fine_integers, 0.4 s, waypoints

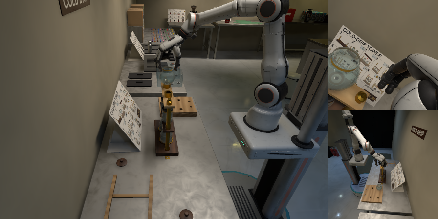R 515 -353 401, -1 1 -100, 100 1 -1, 69, tips 21 22 177, 34 111 178, 9 112 178, -14 57 94, -31 55 84. Base. Camera 622 829 840, -7 -85 -53, -100 6 3
51471,-35281,40119,-22066,-22227,1,6877,2108,2150,17679,3408,11124,17841,881,11191,17832,-1431,5731,9387,-3058,5545,8411,0,0,0

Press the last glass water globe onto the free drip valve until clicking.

50241,-44958,26775,-22159,-22258,71,6874,2113,2178,17680,3406,11087,17843,877,11139,17827,-1432,5727,9334,-3024,5550,8423,-4,0,-1
